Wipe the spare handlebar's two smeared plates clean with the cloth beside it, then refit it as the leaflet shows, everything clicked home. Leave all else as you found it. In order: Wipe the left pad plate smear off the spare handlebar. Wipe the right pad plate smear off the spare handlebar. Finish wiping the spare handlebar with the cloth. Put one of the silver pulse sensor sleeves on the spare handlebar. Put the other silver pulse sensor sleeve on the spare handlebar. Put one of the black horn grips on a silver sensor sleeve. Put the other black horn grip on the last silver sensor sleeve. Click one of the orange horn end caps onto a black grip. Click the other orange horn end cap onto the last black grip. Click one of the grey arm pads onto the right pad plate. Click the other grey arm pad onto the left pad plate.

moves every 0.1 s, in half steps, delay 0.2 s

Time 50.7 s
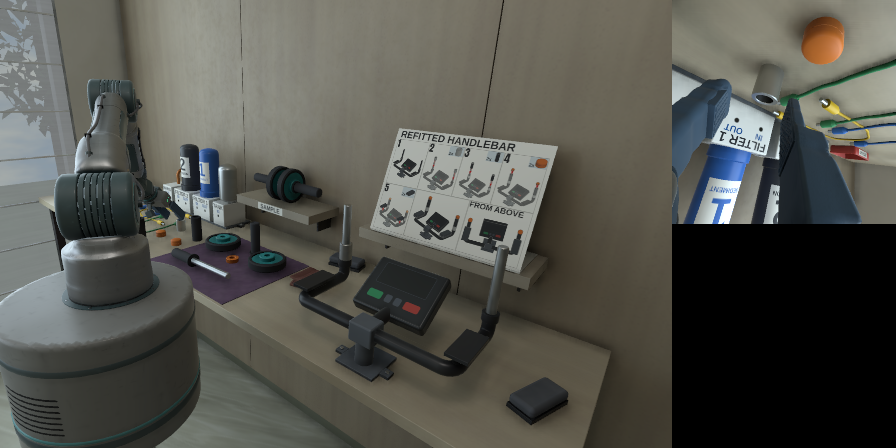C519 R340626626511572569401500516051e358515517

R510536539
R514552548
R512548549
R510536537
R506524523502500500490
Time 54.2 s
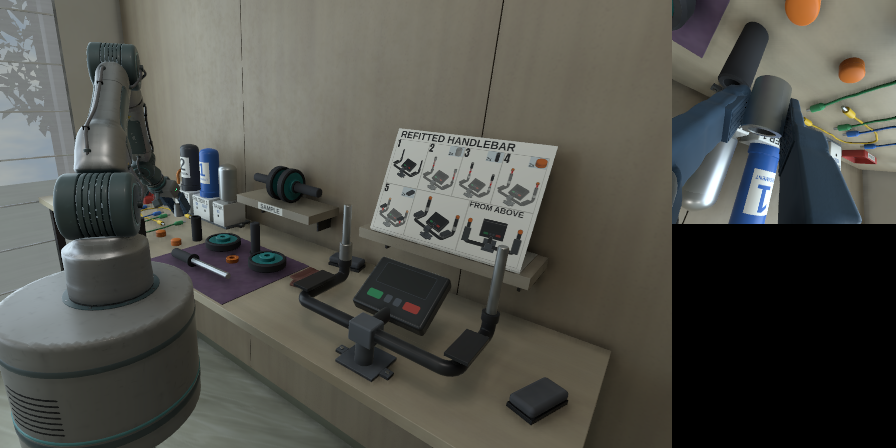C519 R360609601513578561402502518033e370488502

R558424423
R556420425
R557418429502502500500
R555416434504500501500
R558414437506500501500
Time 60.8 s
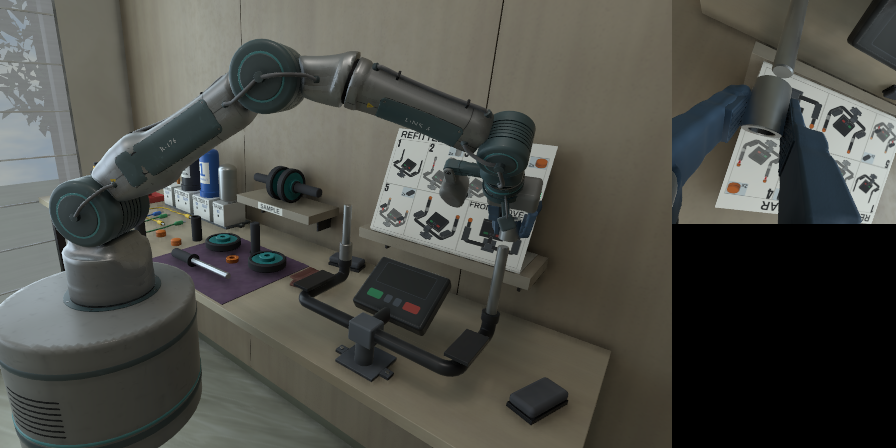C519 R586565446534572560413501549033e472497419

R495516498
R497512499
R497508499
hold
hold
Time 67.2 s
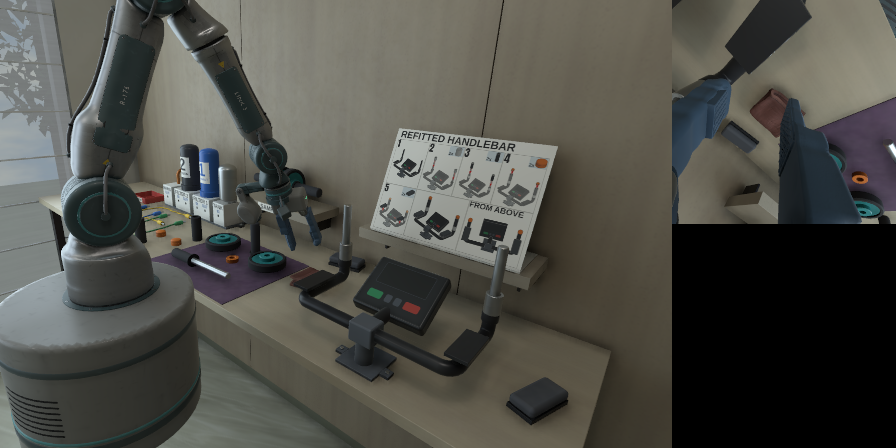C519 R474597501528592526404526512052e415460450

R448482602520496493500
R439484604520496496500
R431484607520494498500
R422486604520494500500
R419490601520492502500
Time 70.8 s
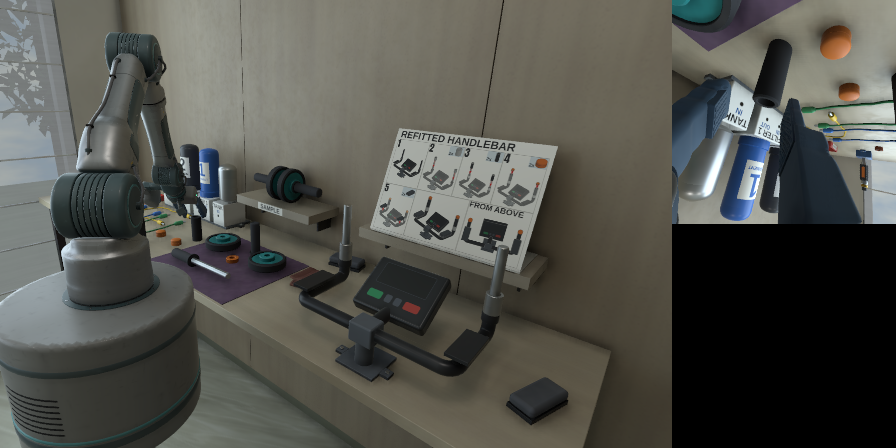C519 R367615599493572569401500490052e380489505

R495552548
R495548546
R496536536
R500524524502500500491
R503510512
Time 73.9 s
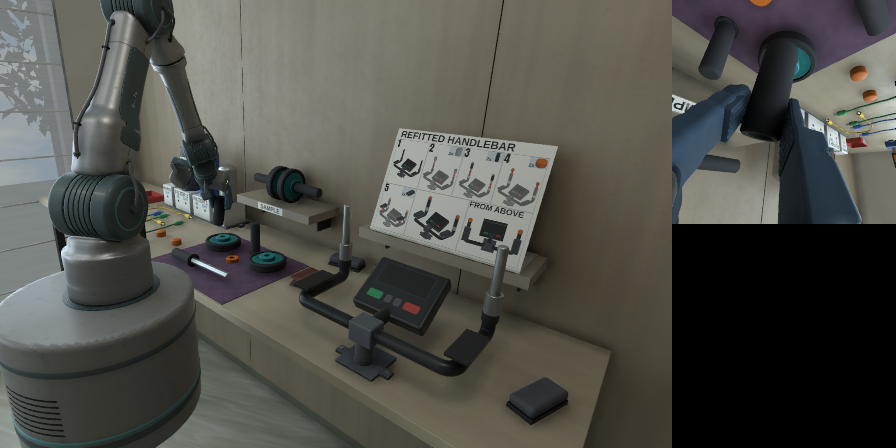C519 R411594561498579561401489511034e400465473

R603482428499514494500
R603480432501514494500
R608478436502514493500
R610476439504514493500
R610474441506512492500
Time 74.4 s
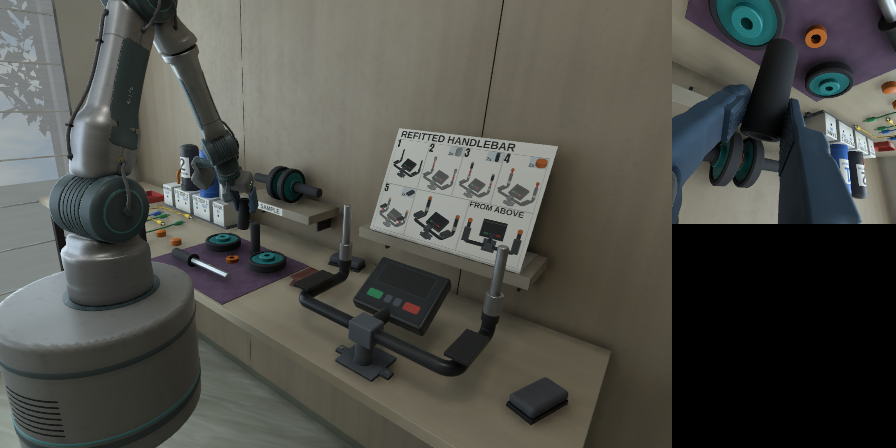C519 R436590544508578562403492522034e406461460

R611472445506512492500
R609474448507512489500
R606474452508512487500
R588478461506510487500
R565484469504508492500
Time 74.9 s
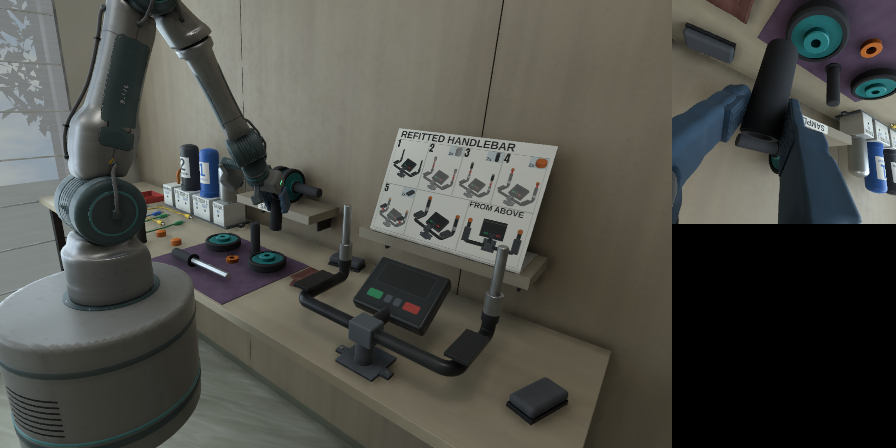C519 R463584532519573565405498531034e411460452

R534490484502504495500
hold
hold
hold
hold
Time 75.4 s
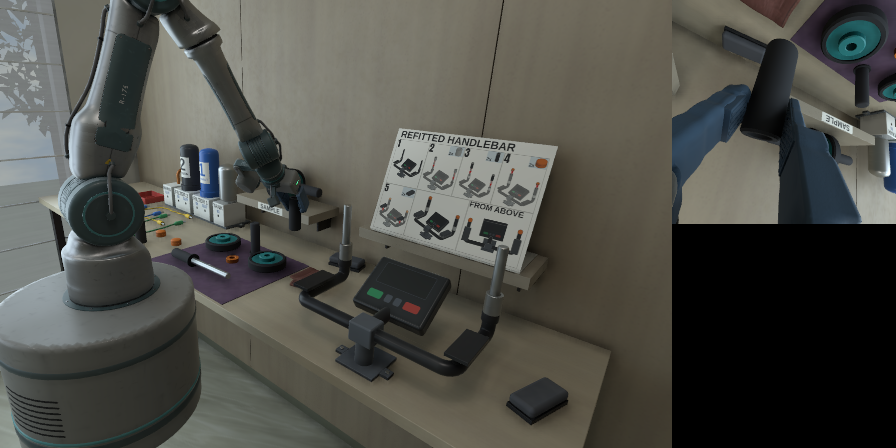C519 R469583529523572566405500533034e413460450

hold
R495498498
hold
hold
R497496499
hold
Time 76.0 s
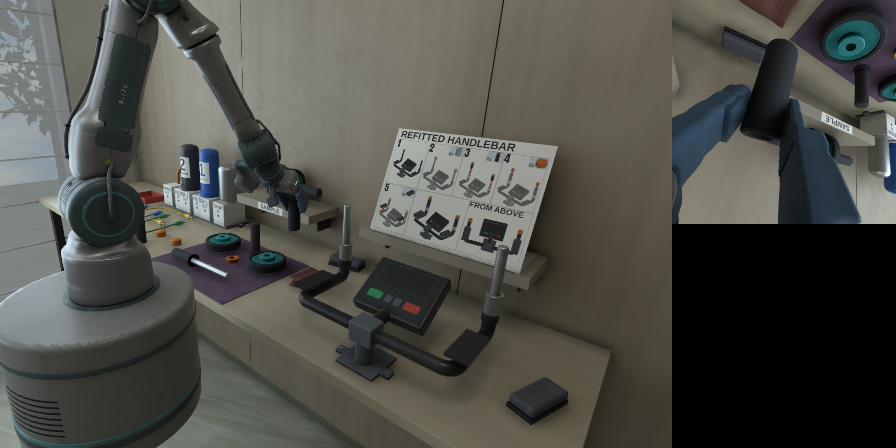C519 R469583529523572566406500533034e413460450

hold
B498496500
B494484500
B489470500
R504498494 B485459500
B484459499
B487467499
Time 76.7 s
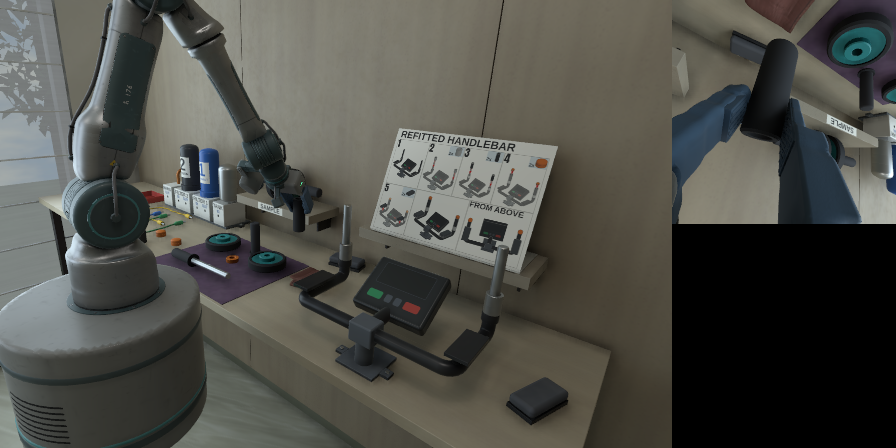C519 R479583521523572566406500533034e421460443

B493483500
hold
hold
hold
hold
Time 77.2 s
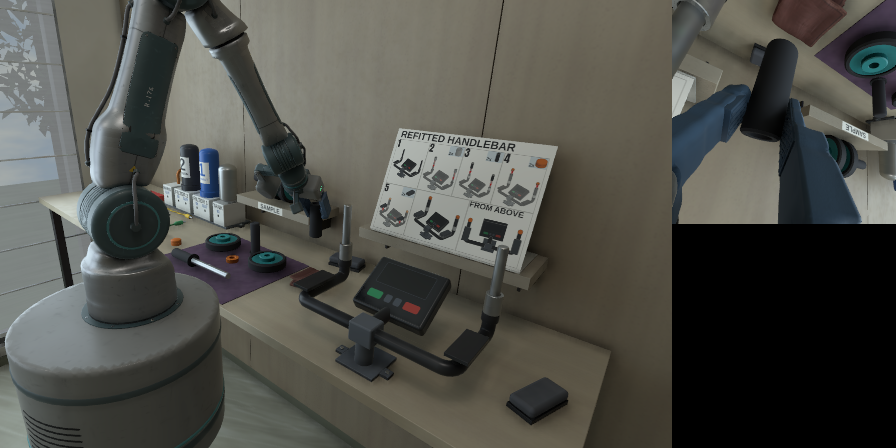C519 R484583517523572566405500533034e429460438

hold
hold
hold
R505466502504504492500
R515434505506510487500
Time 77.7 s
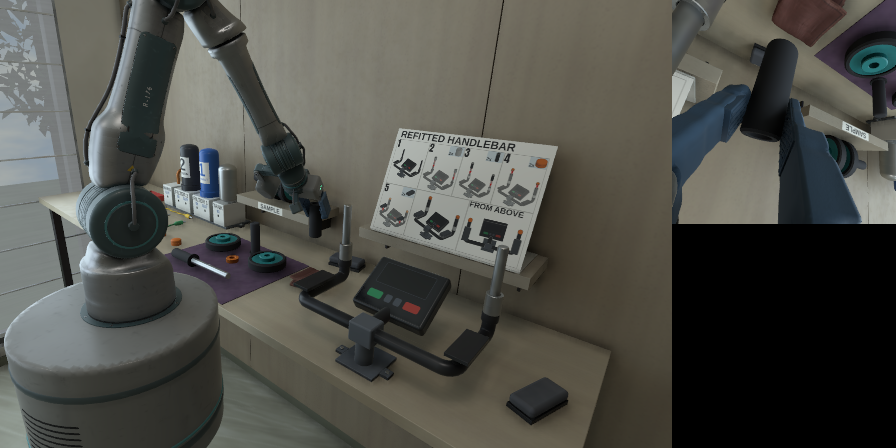C519 R485583517523572566406500533034e429460438

R526402501508516480500
R533392497504520475500
R537388485499522475500
R535396473495522479500
R525424473494516487500
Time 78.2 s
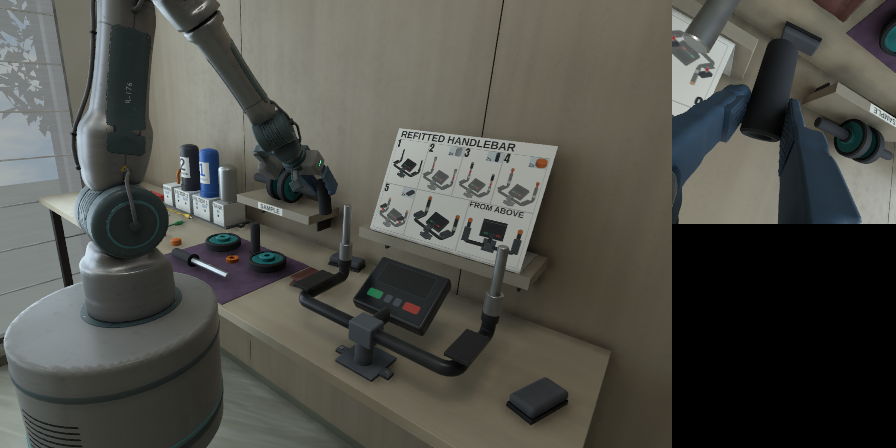C519 R492561517543564564412514546034e415456426

R515458476494510494500
R515476480495506497500
R514480480495506497500
R508482480496504499500
R504482482496504499500
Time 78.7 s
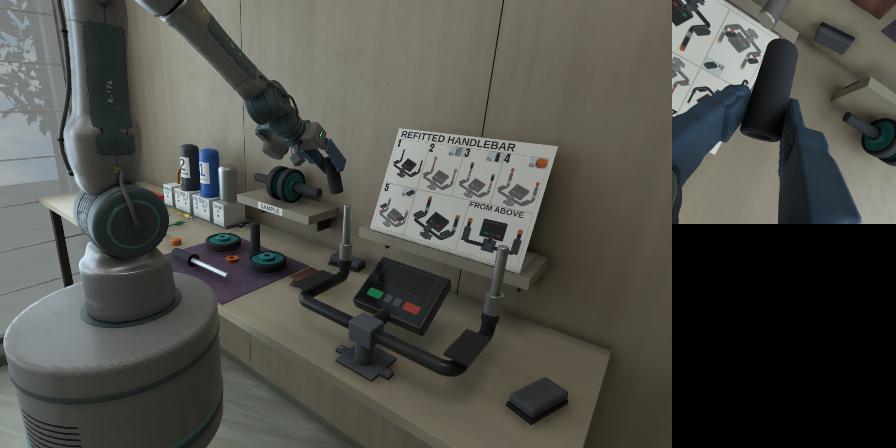C519 R497550511554564555418523553034e408456420

R507480483496502499500
R509478482494502500500
R511480482494504500500
R517478469492504501500
R535476443482506504500
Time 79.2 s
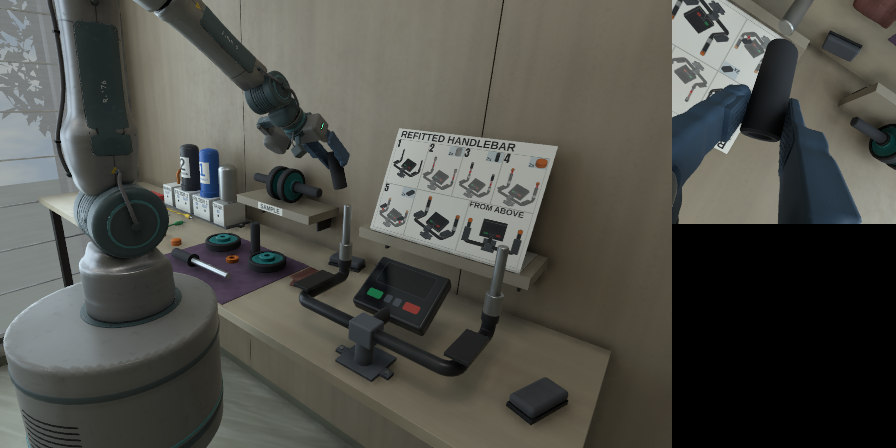C519 R499546507556566551420526555034e406456417

R551474418475508507500
R564486408472506510500
R573500406475506512500
R581512410477504513500
R583518412479502513500
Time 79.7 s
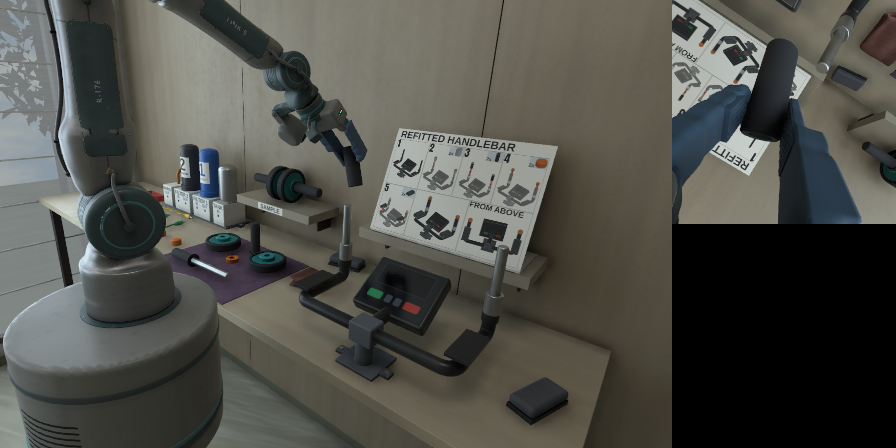C519 R514543487552579533421530553034e407456418

R586520415482500514500
R587520418484498518500
R590518427488494518500
R594516435493492518500
R598512443499490518500
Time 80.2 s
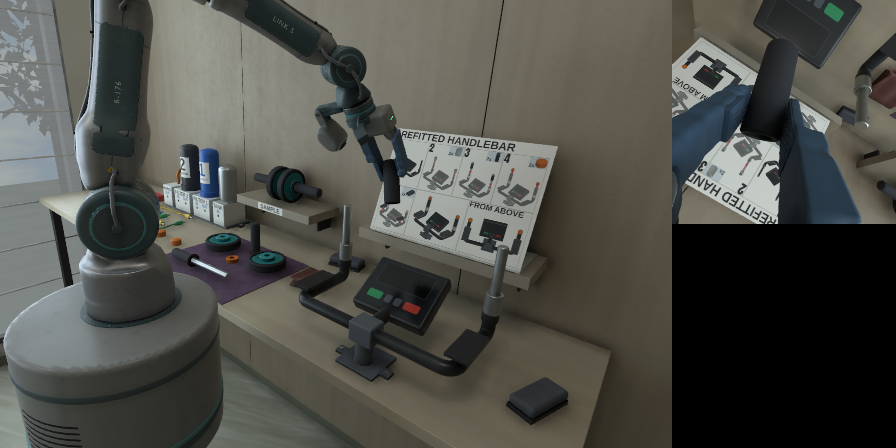C519 R536548468538589524415524546034e425458425

R598506450504488516500
R601504456514488514500
R600504458522488511500
R599504457528488506500
R598504454535488502500
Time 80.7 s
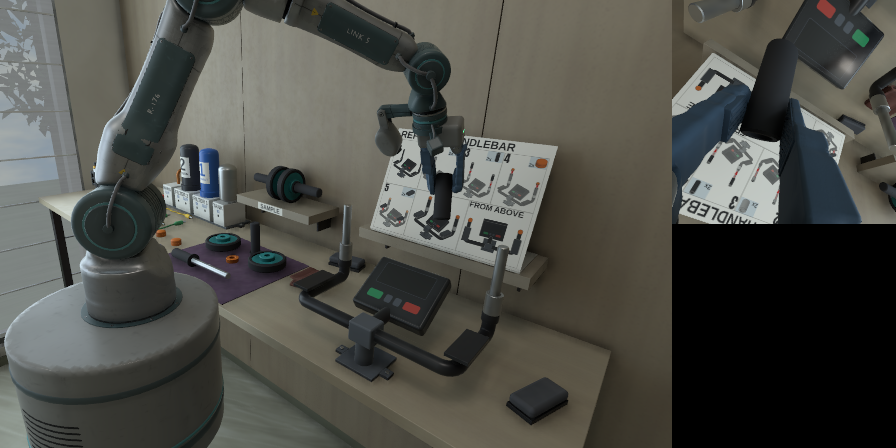C519 R562550457522590536408508538034e454467424

R592502449541490495500
R581500447542494491500
R560496453533498490500
R535494468523500492500
R514496486
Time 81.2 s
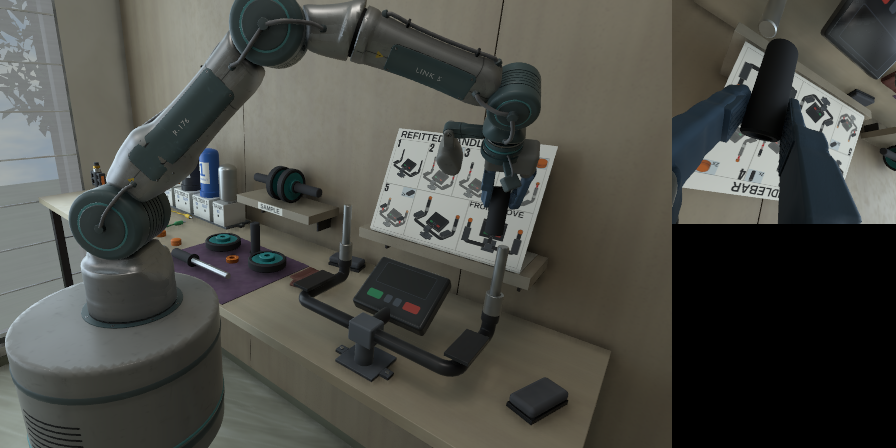C519 R582551446521576562405500532034e476483413

hold
hold
hold
R497510497
R495522498
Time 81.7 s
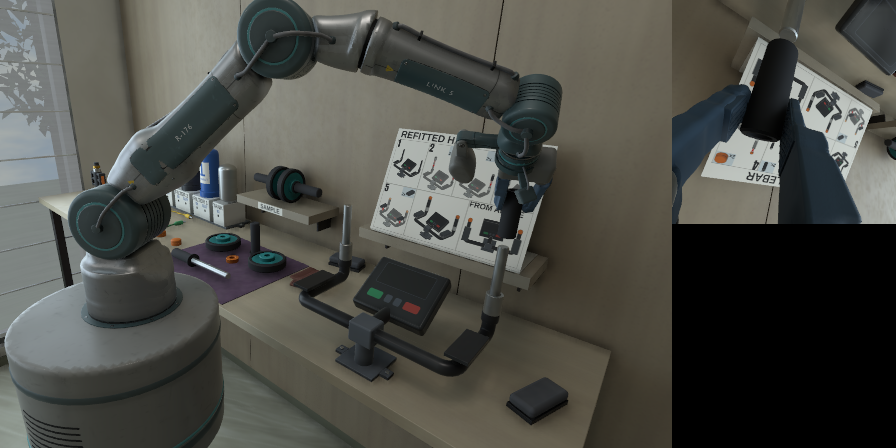C519 R584550445523572565406500533034e478485411

R495526498
R496518499
R497514499499500498500
R497510499
R497506497
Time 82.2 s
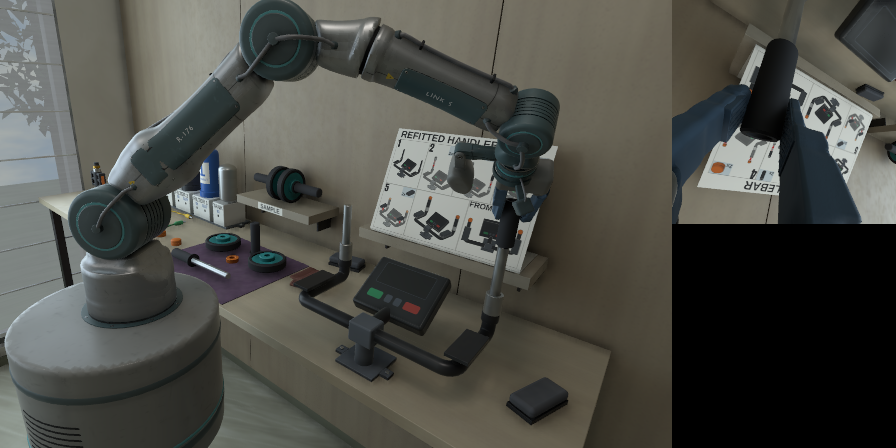C519 R584556444523572565406500533034e479485411

R497504497
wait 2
R497502499500500500490
R497504499500500500490
R497504499500500500490
hold
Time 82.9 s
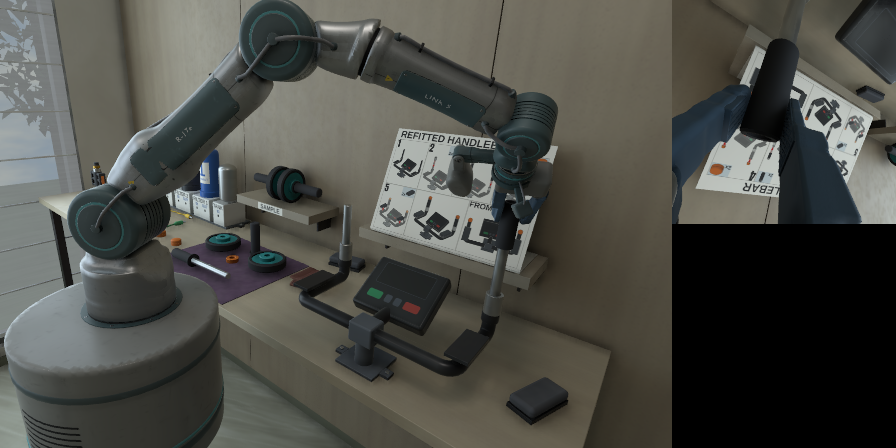C519 R584556444523572565405501533034e479485411

hold
hold
R497508499
R497514499
R497526497
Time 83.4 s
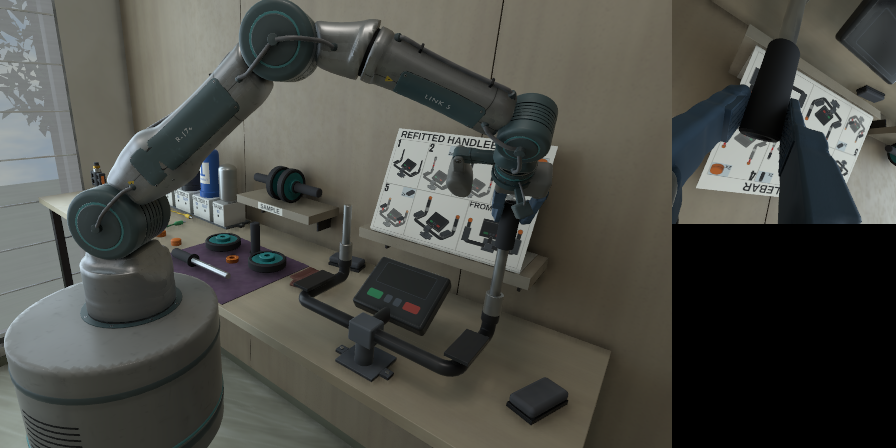C519 R584557444523572565405501533034e479486411

R497546497
R497566499
R499582498
R499588498
R499588498
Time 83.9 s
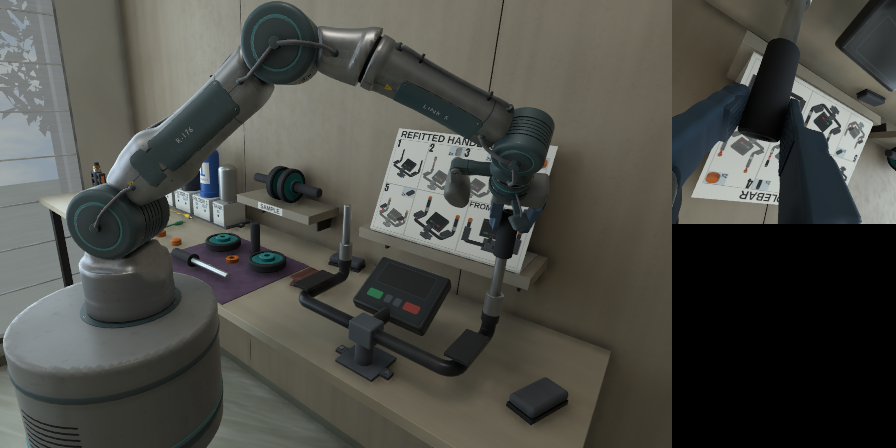C519 R584564444524571566405502533035e481488411

R499586498
R499578498
R499566498
R499554498
R499540498
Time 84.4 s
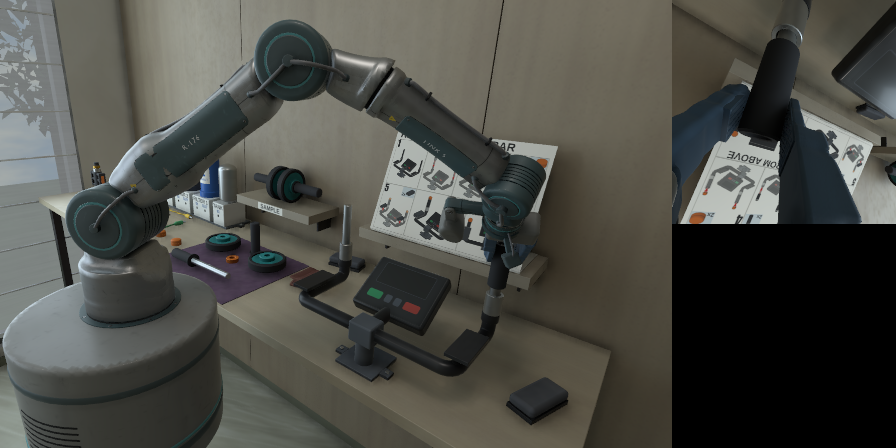C519 R584582444524571566405502532035e486494410

hold
R499526498
R499510498
R499500498
hold
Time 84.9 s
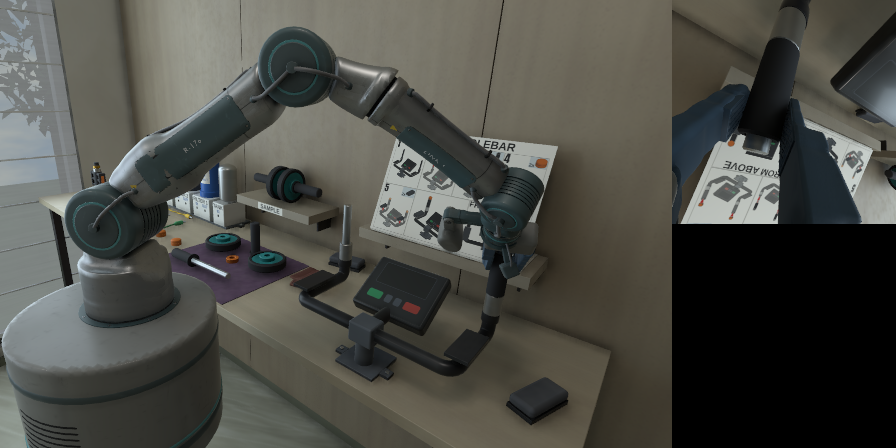C519 R584583444524571566405502532035e486494410

hold
R496496499500500500500
hold
hold
hold
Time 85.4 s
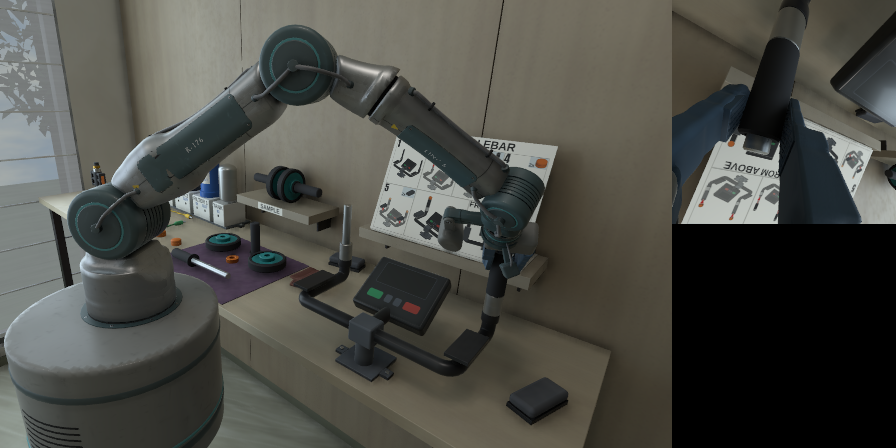C519 R584583444524571566405502532035e486493410

R496496499500500500510
R496496499500500500509
hold
hold
R497496499500500500507
R497498497
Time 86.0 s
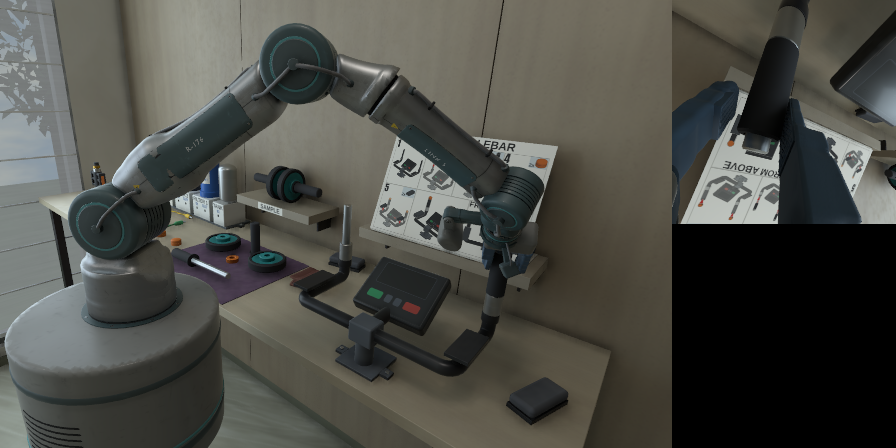C519 R584583445524571566405502532045e485493410

R495496497499502503500
R491476490
R487446481
R482422472
R476412473
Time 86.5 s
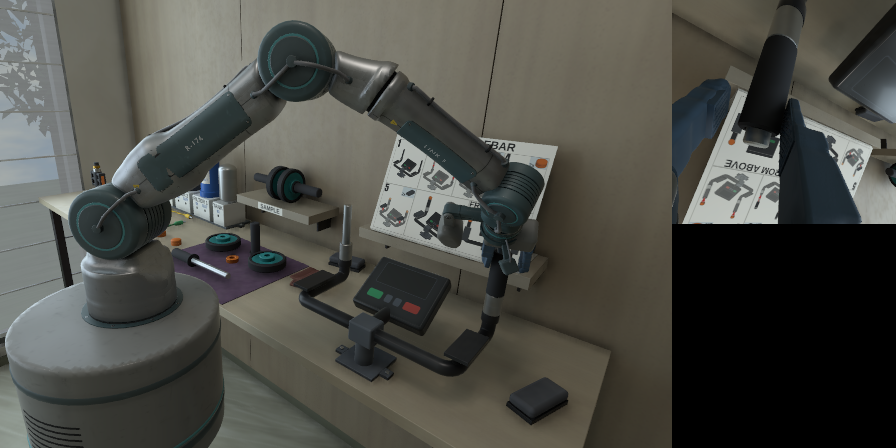C519 R582576442523572565406501533052e483490410

R457412485
R435414502
R411432518497496503500
R396456530493494505500
R390484538489492506500
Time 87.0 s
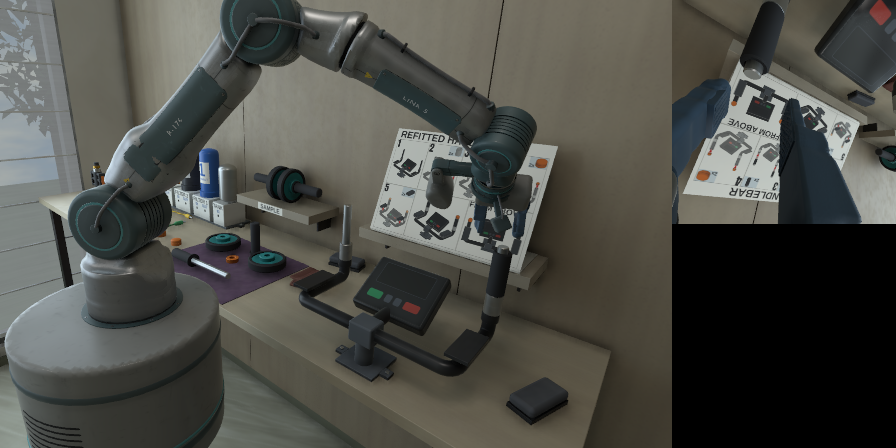C519 R570558441523573565406501533052e468477410

R389498542489492506500
R388508543487490506500
R387512542485490507500
R387516542485490507500
R390520544485490506500
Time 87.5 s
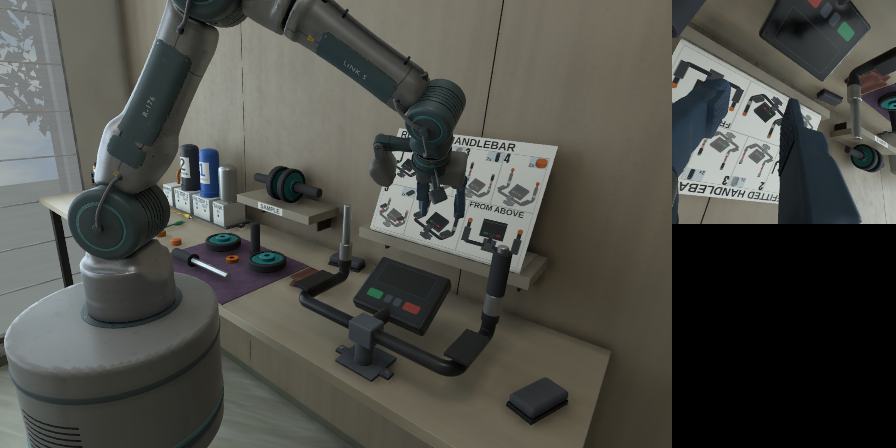C519 R542558452516580558404500526052e448465417

R390520544485490506500
R392520544484490504500
R392518546484490504500
R392518548484492501500
R394516552486492501500
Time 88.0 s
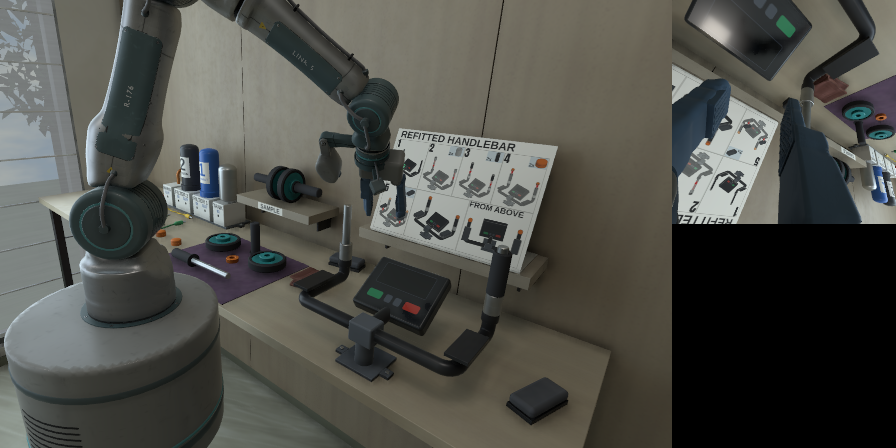C519 R513564464508588547402500518052e430459422

R396514554487494498500
R401512560489494496500
R403510568491494493500
R408506574495496491500
R413502579499496490500
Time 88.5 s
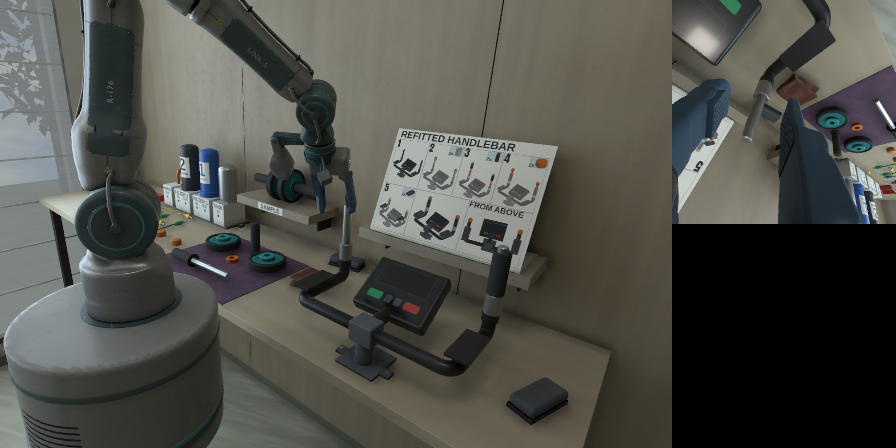C519 R488569480510592538401506513052e413456421

R417496584503496492500
R418494588505494493500
R419492589507494493500
R420492590510494495500
R417492587512494497500
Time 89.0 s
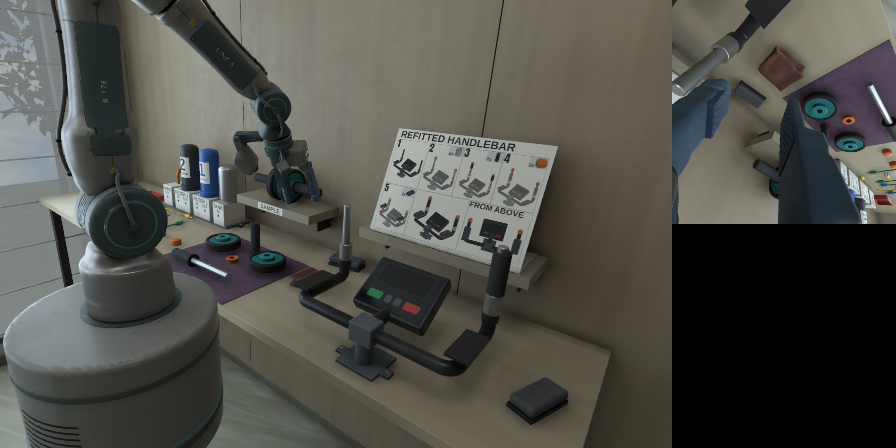C519 R468568501517590540401514510052e407456418

R413494586512492500500
R410496583512490502500
R409498581512490504500
R406502578510490504500
R403506575510488506500
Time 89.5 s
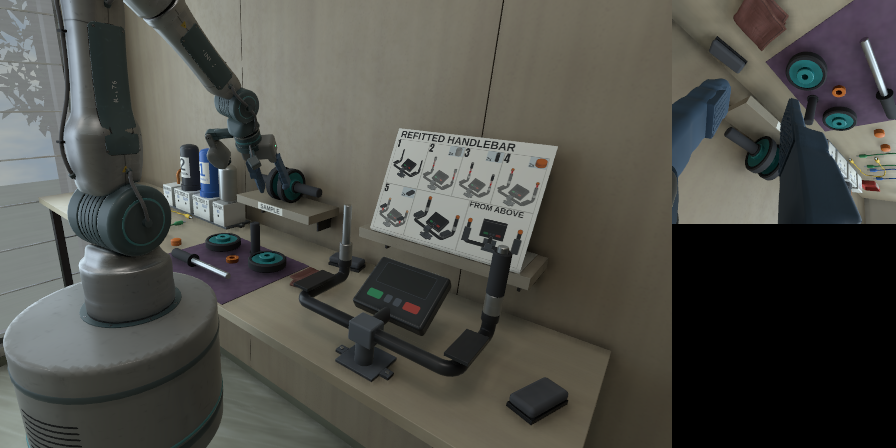C519 R449568520515586548401514505052e408456421

R400508571508488506500
R399512567508488506500
R396516564506488506500
R395518560505488508500
R394522557503488508500
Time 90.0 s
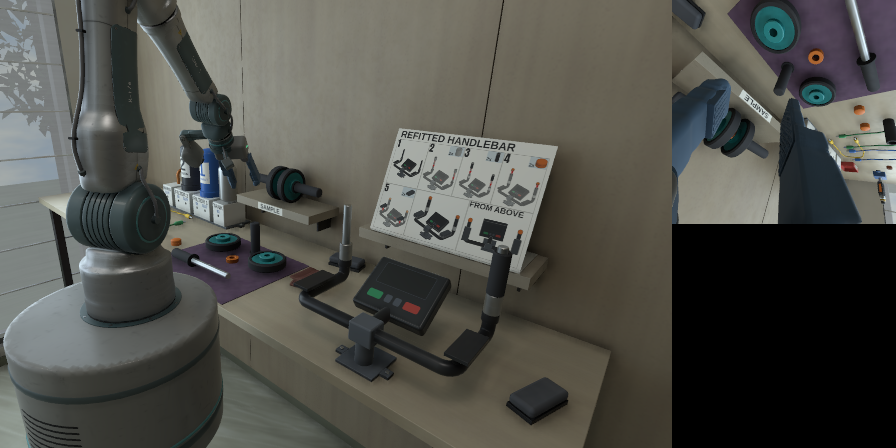C519 R424571538506584554401510497052e409457432

R394526553501488508500
R391530552501488506500
R393532549501490506500
R393536545499490506500
R392538544499490508500
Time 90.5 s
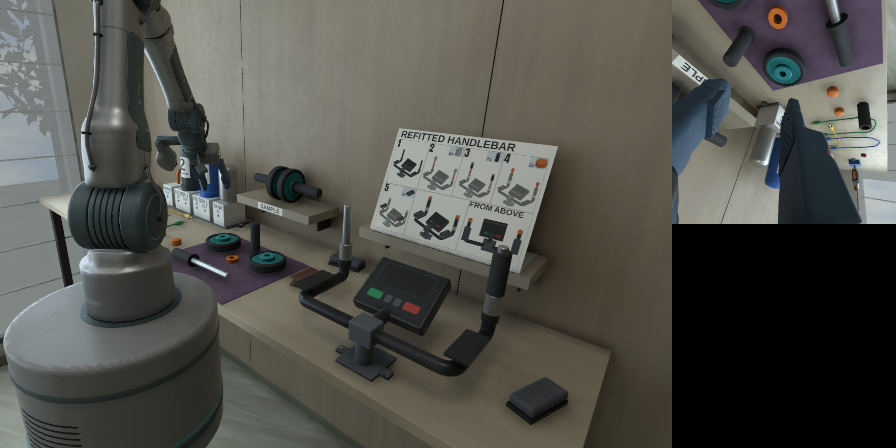C519 R396579553496583555401504486052e405460448

R394540543499488506500
R395542543497488506500
R395542541497490504500
R396544540497490504500
R397544541497490503500
